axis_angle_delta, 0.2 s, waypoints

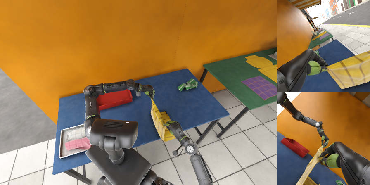R 418 -51 1040, 27 72 -64, 22 60 77, 0, tips 15 50 122, 24 56 127, 2 49 126, -12 47 122, -28 49 109. L 540 169 1080, 16 -29 -94, -83 47 -29, 0, tips 13 -43 125, 22 -51 126, 6 -52 126, -13 -47 122, -28 -49 110. Base. Camera -52 -202 1909, 51 44 -74, 64 -77 -2

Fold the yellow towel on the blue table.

right position: -1.1 0.7 -1.3; rotation: 0.36 0.93 -0.02 0.1; thumb: 0.4 2.8 -1.7; index: -0.5 -2.4 -1.1; middle: 0.4 -1.2 -0.7; ring: 0.0 0.1 0.0; little: 0.0 0.1 0.0
left position: -1.0 0.7 -1.2; rotation: 0.41 0.90 -0.14 0.5; thumb: 0.7 -4.0 -2.1; index: -0.4 2.3 -1.2; middle: -0.1 1.3 -0.7; ring: 0.0 0.0 0.0; little: 0.0 0.0 0.0
base: 0.0 0.0 0.0
